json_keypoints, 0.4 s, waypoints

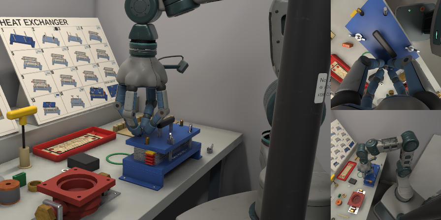R 391 154 109, 0 0 -100, -64 77 0, 19, tips 0 -18 157, 19 0 157, 0 20 157, -19 0 157. Base. Camera -356 491 369, 85 -45 -26, -46 -89 5
{"arm": {"points": [390.6, 154.4, 229.4, 403.3, 138.8, 109.5, 378.1, 169.1, 109.4], "thumb": [0.0, -18.3, 157.1], "index": [19.3, 0.0, 156.7], "middle": [0.0, 20.2, 157.2], "ring": [-19.2, 0.0, 157.2]}, "base": [0.0, 0.0, 0.000]}

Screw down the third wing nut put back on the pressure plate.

{"arm": {"points": [388.7, 156.7, 229.4, 409.5, 131.6, 109.5, 368.4, 181.3, 109.3], "thumb": [0.0, -34.1, 157.1], "index": [33.7, 0.0, 156.7], "middle": [0.0, 34.0, 157.2], "ring": [-33.7, 0.0, 157.2]}}
